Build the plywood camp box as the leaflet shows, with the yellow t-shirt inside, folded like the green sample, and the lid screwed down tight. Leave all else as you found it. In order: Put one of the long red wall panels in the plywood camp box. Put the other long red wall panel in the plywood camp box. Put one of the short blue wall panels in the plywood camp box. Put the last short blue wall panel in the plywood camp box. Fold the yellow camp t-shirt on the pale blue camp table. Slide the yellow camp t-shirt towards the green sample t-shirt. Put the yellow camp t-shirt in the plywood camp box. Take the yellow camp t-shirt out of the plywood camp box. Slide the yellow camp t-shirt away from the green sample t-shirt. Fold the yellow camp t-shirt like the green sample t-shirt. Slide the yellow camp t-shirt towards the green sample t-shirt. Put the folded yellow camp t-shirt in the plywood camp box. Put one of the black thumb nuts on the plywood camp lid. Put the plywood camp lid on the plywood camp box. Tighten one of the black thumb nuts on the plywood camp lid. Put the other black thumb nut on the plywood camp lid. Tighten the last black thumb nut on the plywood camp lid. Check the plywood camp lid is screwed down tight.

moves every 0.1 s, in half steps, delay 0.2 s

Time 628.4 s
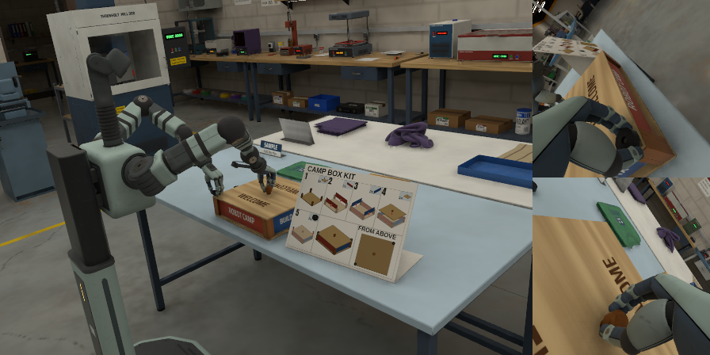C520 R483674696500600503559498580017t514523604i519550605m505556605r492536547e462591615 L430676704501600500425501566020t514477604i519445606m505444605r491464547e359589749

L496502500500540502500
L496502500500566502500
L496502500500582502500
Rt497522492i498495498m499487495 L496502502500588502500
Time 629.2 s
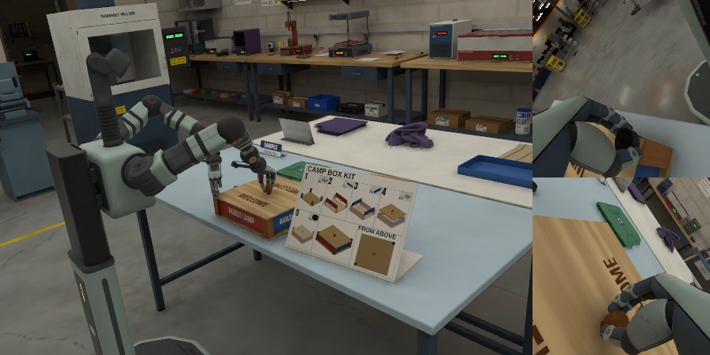C520 R483674696500600503559498580017t513523604i520549604m505556605r492536547e462591615 L430676705500600500494500600020t513477604i519445606m505444605r491464547e372589740

L498500500502590502500
L498500500502590500500
L498500498500572500500
L498500498500538500500
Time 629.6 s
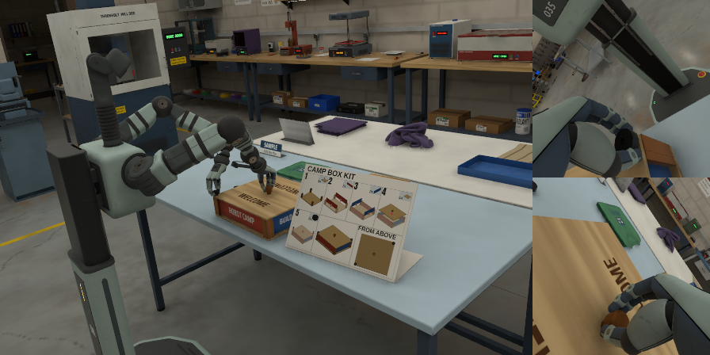C520 R483674696500600503559498580017t512523604i519549604m505556605r492536547e462591615 L430676705500600500558500582020t511478604i518446606m505444605r491464547e386588723

L496500500i499519493
L496500500502502500500
hold
Lt505466485i497515494
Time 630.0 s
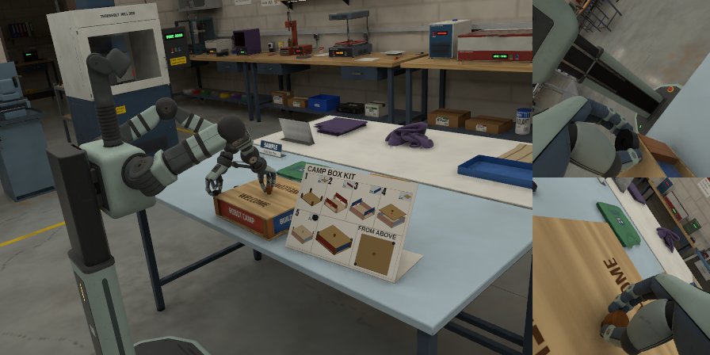C520 R483674696500600503559498580017t512524604i519549604m505556605r492536547e462591615 L430676705500600499581500558020t511478604i519447606m505445605r491464547e391588714

L496500500500498500500t503480494i498508497m499510496
Lt501498500i499500500m500501500
Rt498521492m499486493 L496498500t501500500i500499500m500499500
Lt501500500i500499500
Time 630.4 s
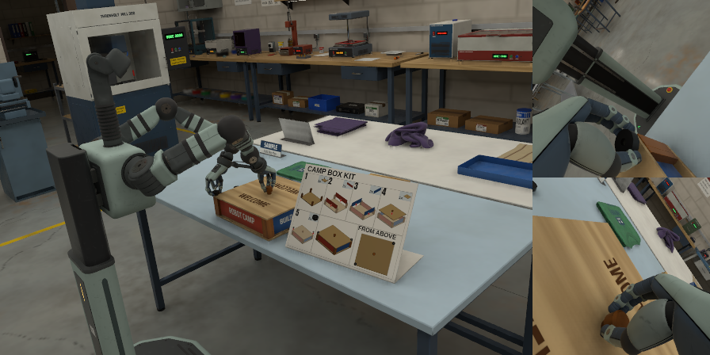C520 R483674696500600503559498580017t512524604i519549604m505556605r492536547e462591615 L430676705500600500582500558020t510479604i521448605m505444605r491464547e391588713

Lt501500500i500499500m500499500
Li500498500m500499500
Lt501503499i500495500m500496500
Lt502506500i500490500m500493500r500501504
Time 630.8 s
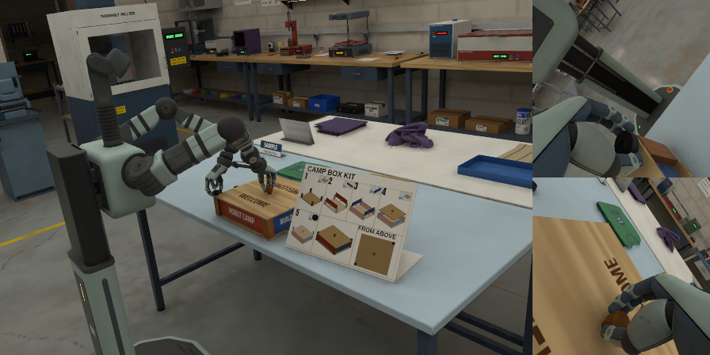C520 R483674696500600503559498580016t512524604i519549604m504556605r492536547e462591615 L430676705500600500581500558024t509482604i521447605m505443605r491464547e391588713

Lt503508500i499489500m500491500
Lt502505501m500494500r500501504
Ri500497499m501485494 Lt501502500r501501505
Lt501499500
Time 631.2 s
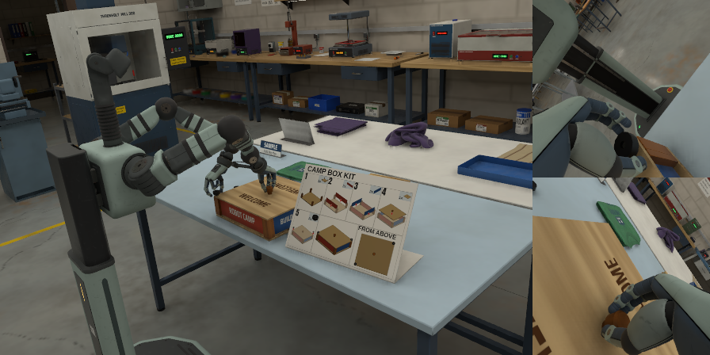C520 R484674696500600503559498580016t511524604i519548604m504557605r492536547e462591615 L430676705500600500581500558040t512488604i521436606m505435606r491465550e391588713

Lr500501503
Lr500500502
L498500498500494500500
L500500496500484500500
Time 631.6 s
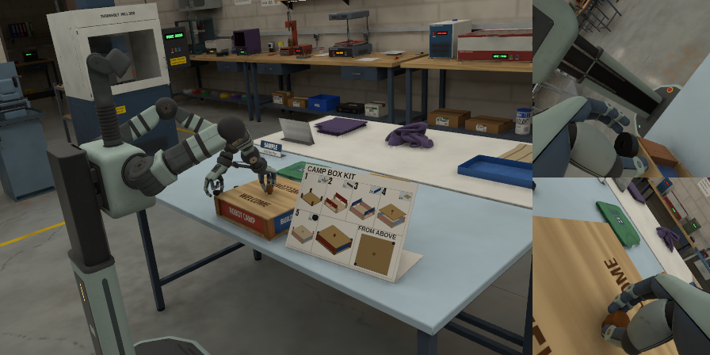C520 R484674696500600503560498580016t511524604i520548604m506557605r492536547e462591614 L430676705500600500581500558042t513488604i520434605m505433606r492466555e391588713

Rt501522492i499496499m498482493 L500500498500460500500
L500500500500426500500
L496500500500400500500
Rt502522492i500499500m499482492 L496498500500392500500e426506606
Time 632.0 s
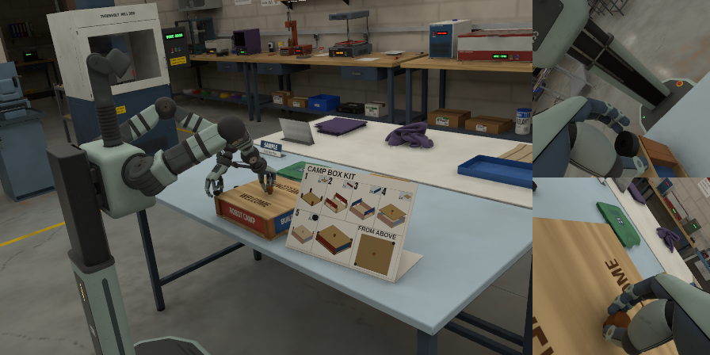C520 R484674696500600503559497581014t510525603i519546603m506557605r492536547e462591615 L430676704500600500567500575041t513488604i520434605m505433606r492466556e389588718

L496498500500392500500
Rt502521493i499494498 L498498500502390500500
Rt501515494i499493497m500487495 L500498498502390500500
Ri498491497m500490497 L500498496502392500500
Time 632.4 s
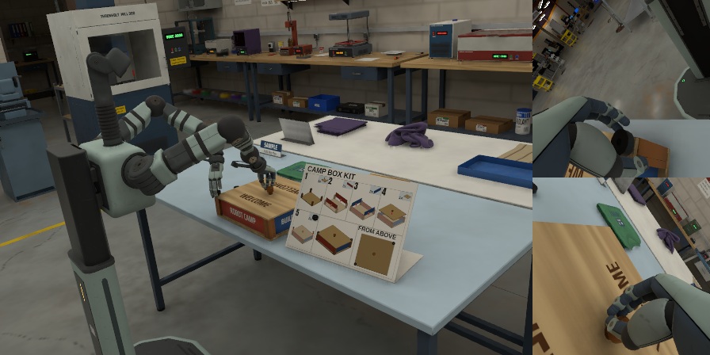C520 R483674697500600504559497581000t515537600i519545603m504552604r492536547e462590615 L430676705499600500492500600041t513488604i520434605m505433605r492466556e375589738

L500498496500392498500m500502500
Rt501509496i498490496m500491496 L500498496500390498500e475498511
Ri498489496m500490496 L502498498502394500500m500503499
Rt501510496 L502498502502400500500i499500500e529480472
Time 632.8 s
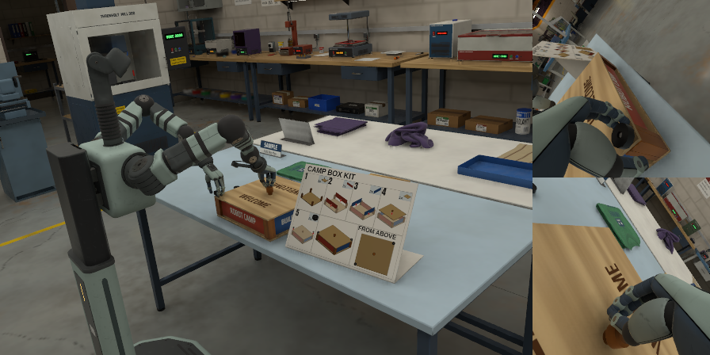C520 R483674697500600504559497581000t514541599i519545604m504548604r492536547e462590615 L430676704500600500422500563042t513488604i520434605m506432606r492466556e361589748

Ri498489496m500490496 L502498500502406500500e548482460
Rt502511495i499488495m500490495 L500498498502410500500
Rm500490495 L500498498500410500500i499502500
Rt502512494i497488495 L500498498500408498500m500499500
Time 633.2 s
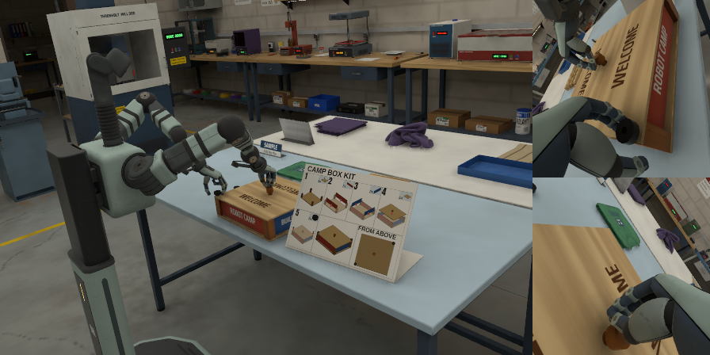C520 R484674697500600503559497581000t513541600i519545605m505545604r492536547e462591615 L430676705499600500400499495042t513488604i520433606m505434605r492466556e365585743

Rm499490495 L500498498502406500500i500501500
L500498498502410500500e565504406
Ri499486495 L500498498502428500500e544508428
Rt499490504i503499500m499502502r500499502 L498498498500450500500
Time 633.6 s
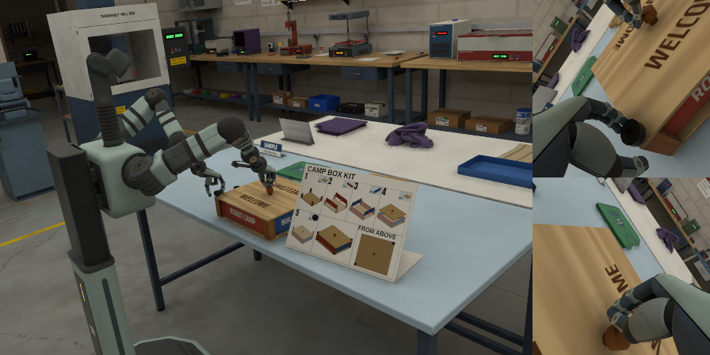C520 R484674697500600503559497581000t513541600i517545605m506544604r492536547e462591615 L430676705499600500425500434041t513488604i519434606m506434605r492466556e381579722

Rt499494504i503497500r500498509 L496498500500474500500
Rt499496504
Rm500501500
Rt500503498i498495498m500496498r500500501
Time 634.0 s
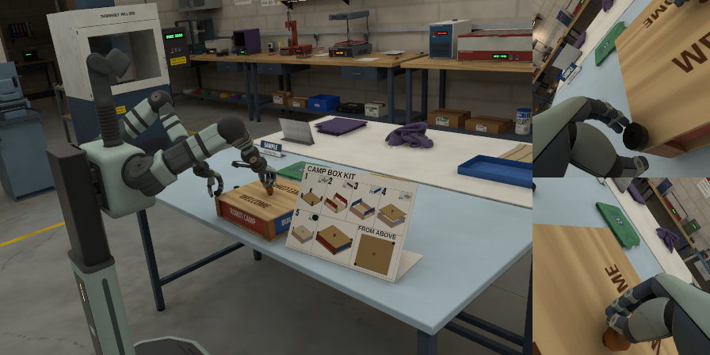C520 R484674696500600503559497580000t513537603i520544606m505546605r492534552e462591615 L430676704500600500449500414041t513488604i519434606m506434605r492466556e387581712

Rt501513493i497491496m499491496r500500498
Rt502521488i496487494m499487494 Lt500498500i500503500m500502500
Rm499489494r500500497 Lt500495500i500505500m500504500
Rm499489494 Li500505500m500504500
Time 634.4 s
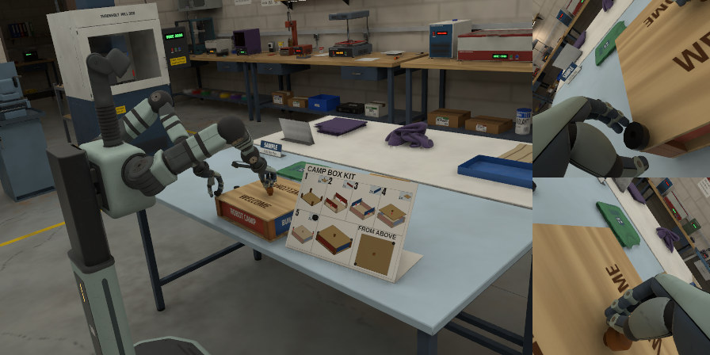C520 R484674696500600503559498580000t513539603i520542605m505544605r492534554e462591615 L430676704499600500448500414041t513488604i519434606m506434605r492466556e388581712

Rt503517491i497488494r500500498 Lt500496500i500506500m500504500
Rr500500498 Lt500496500i500506500m500504500
Rr500500498 Lt500496500i500506500m500504501
Rr500500498 Lt500496500i500506500m500504501
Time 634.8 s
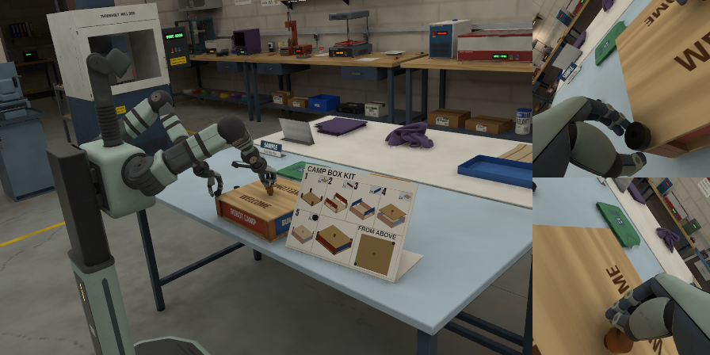C520 R484674697500600503559498581000t510541601i516542605m503543604r492534552e462591615 L430676705499600500448500414031t513483604i519441606m505438605r492466556e387581712

Rr500500498 Lt500501500i500506500m500505500
Rr500501498 Li500506500m500506500
Li500506500m500506500
Rr500501499 Li500506500m500505500
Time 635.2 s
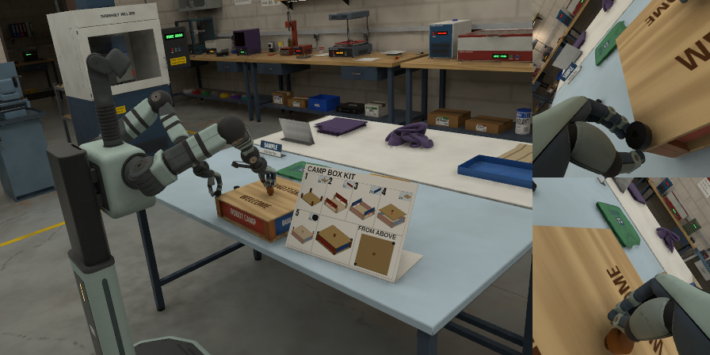C520 R484674696500600503559498581000t509541601i515542605m502543604r492534549e462591615 L430676704499600500448500414023t513481605i520448606m505444605r492466556e387581712

Rr500501499 Li500501499m500506500
Lm500506500
Lm500506500
Lm500506500
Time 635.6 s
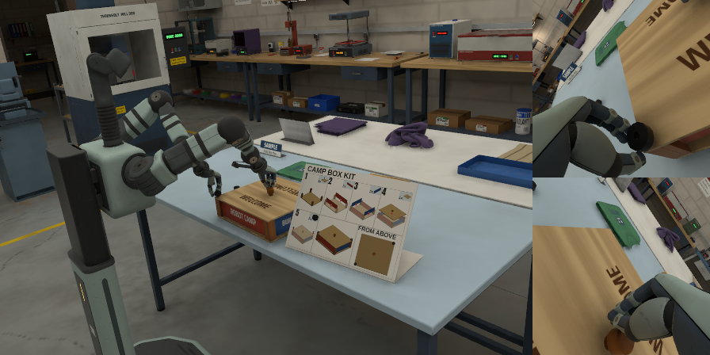C520 R484674696500600503559498580000t509541601i515542605m502543604r492536548e462591615 L430676705500600500448500414019t513482604i520451606m505451606r492466556e387581712

Lt501490499i499504499m500503498r500500499
Lt501481496i499509498m499506496r500500497
R496500500 Lt501481495i499509497m499506496
Lt502485495i499510497m499506497
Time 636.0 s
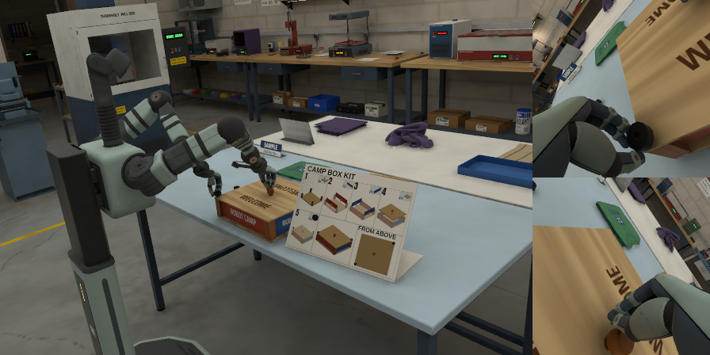C520 R484674696500600503559498580000t509541601i515542605m502543604r492536547e462591615 L430676704499600500448500414012t512479604i519452605m505457605r492466555e387581712

R498500500 Lt503487495i498510496m500504498r500500498
Lt504486495i497511496m500505498r500500498
Lt504484493i497511495m500507496r500500498
Rt506515492i502488495m502491495r500501499 Lt504482491i497512494m499508495r500500498
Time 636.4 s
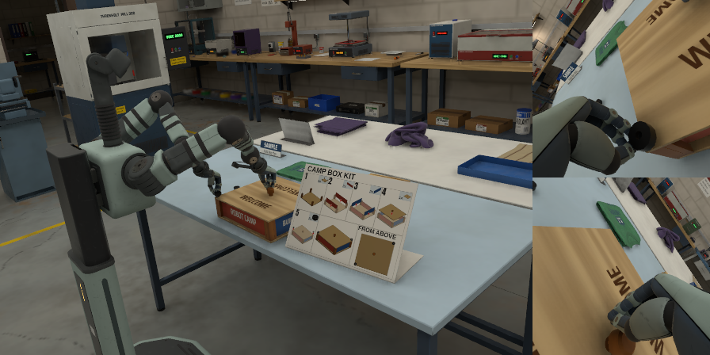C520 R484674696500600503559498580000t509541602i515542605m502543604r492536547e462591615 L430676705499600500449500414000t511468601i520456605m505461602r492466552e387581712

Rt504507496i503493498m502495498r500501498 L500498496500500498500t504480490i498513494m499510494r500500498
Rt503499500i505497500m502499500 Lt504481490i498513493m500510493r500500498
Rt501495500i504499500m500501500r499500500 Lt504480489i500516493m499512493r500499498
Rm500501500r500499502 Lt500508504i503497501m501496503r500500506
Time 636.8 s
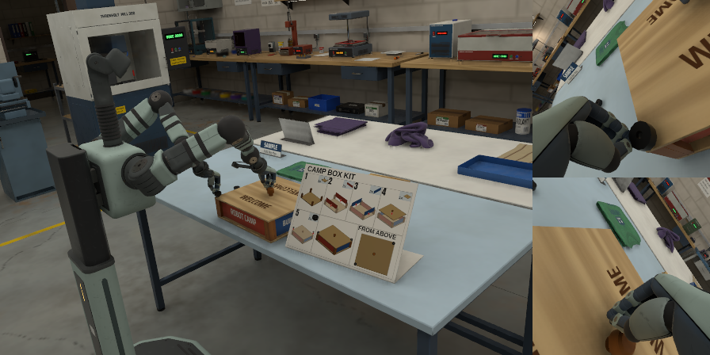C520 R484674696500600503559498580000t511540602i518543606m504543605r492537546e462591615 L430676705500600500449500414000t512463600i516458604m504462602r492466549e387581712

Rm500501500r500499503 Lt499506505
Rr500499503
Rr500499503 Lt499503503
Lt499502502i499500500
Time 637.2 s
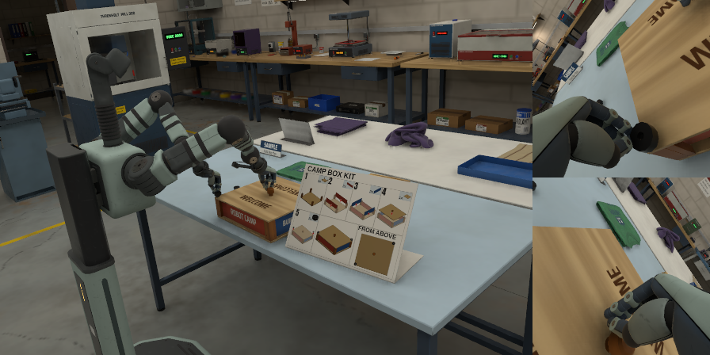C520 R484674696500600503559498580000t511536602i520541605m504544605r491536548e462591615 L430676705500600500449500414000t514461602i520455605m505463602r492466554e387581712

Rm500499500 L500502496500504500500t500498499i498505498m500501500
L500502496500516500500t502486492i497512495m499506496r500500498
Rt501501501 L502504498500532500500t504475483i496518491m499512492
L504502500498552500500i496518491m498512492r500500498
